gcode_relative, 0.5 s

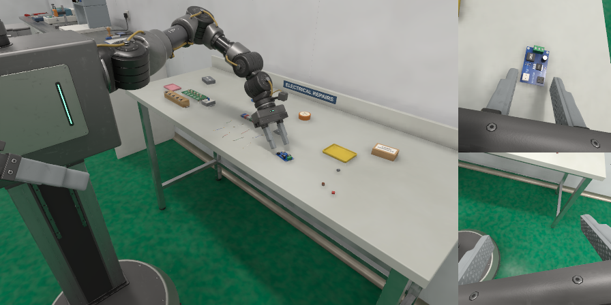R 454 -11 318, -3 76 -65, 90 31 31, 110. L 278 634 37, 63 -12 -77, -19 -98 0, 42. Camera 827 -25 538, -66 53 -54, 64 77 -2

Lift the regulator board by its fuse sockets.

T1 G91 G1 X0.0 Y0.1 Z0.0
T2 G91 G1 X8.2 Y-0.8 Z-14.4
